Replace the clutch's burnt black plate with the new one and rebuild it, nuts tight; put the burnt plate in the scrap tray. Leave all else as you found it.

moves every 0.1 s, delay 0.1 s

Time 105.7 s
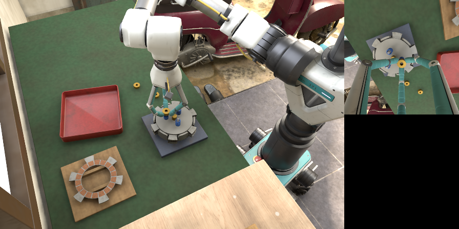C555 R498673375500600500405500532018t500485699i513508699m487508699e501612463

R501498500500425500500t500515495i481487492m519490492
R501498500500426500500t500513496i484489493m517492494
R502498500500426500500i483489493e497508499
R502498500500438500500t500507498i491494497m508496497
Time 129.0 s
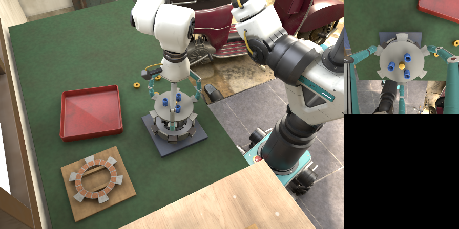C555 R503666378500600499508501600150t500420700i571541700m429541700e526578464

R478495550
R475497557i471484503
R474499559
R474500560
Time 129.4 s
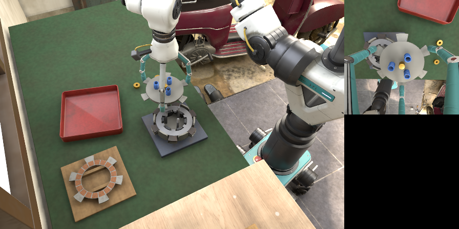C555 R495666396501600499508501600150t500420700i570542700m429541700e528591481

R474502559502501501500e508540538
R476509554e508538532
R479518547e508534526
R485531535e506530520
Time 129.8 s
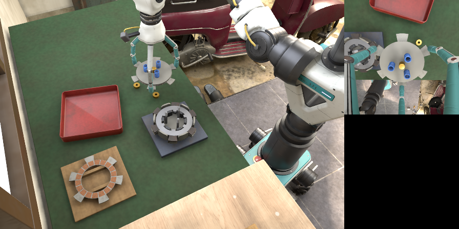C555 R486669415500600499509501600150t500420700i570542700m429541700e531605493

R490539525e504524515
R495537514e501516509
R499530507
R501518502
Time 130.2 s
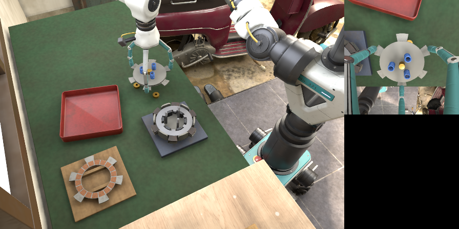C555 R483682422500600500509500600150t500420700i570542700m429541700e533611497

R501507500
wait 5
R501497499
hold
hold
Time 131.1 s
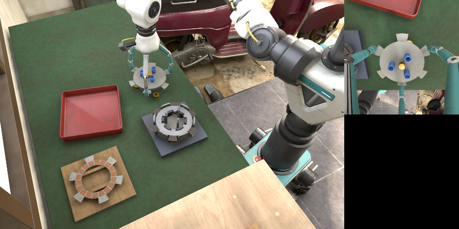C555 R483684422500600500509500600150t500420700i570542700m429541700e532611497

Ri471483503m527485503
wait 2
R501507499
R501515499
R501520499
